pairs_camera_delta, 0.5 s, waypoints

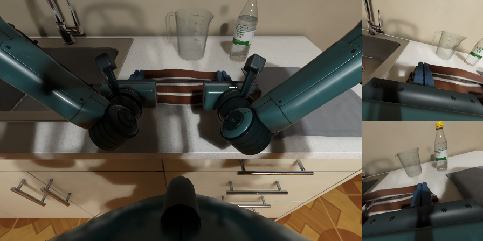R 102 -113 439, 0 -63 78, 100 0 0, 2. L -109 -118 447, 1 -63 78, 100 0 0, 1. Base. Head 0 48. Camera 1237, 0 -67 -74

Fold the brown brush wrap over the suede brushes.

R: position x=+0 y=+4 z=-1 rotation rx=+1.6 ry=+0.6 rz=-0.1 grip=+1 | L: position x=-1 y=+4 z=-2 rotation rx=+1.9 ry=-0.3 rz=-0.1 grip=+1 | base forward=+0 left=+0 turn_left=+0.0
